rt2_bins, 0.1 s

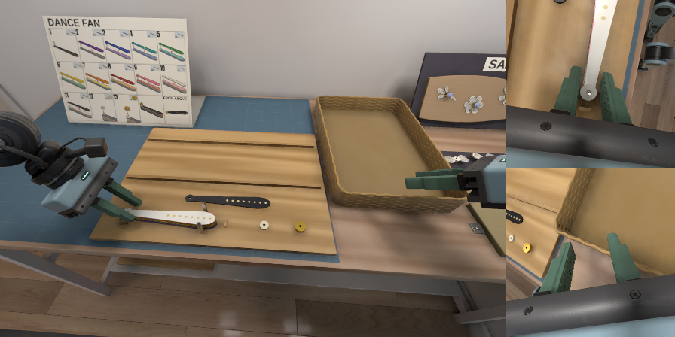R 475 -290 118, 45 56 -69, 56 -78 -27, 39. L 420 266 50, -1 -48 -87, -100 3 0, 24. Base. Camera 215 4 432, 65 4 -76, 6 -100 0

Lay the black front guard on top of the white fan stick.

0 129 140 129 130 128 136 163 128 128 128 128 128 128 200 128 128 128
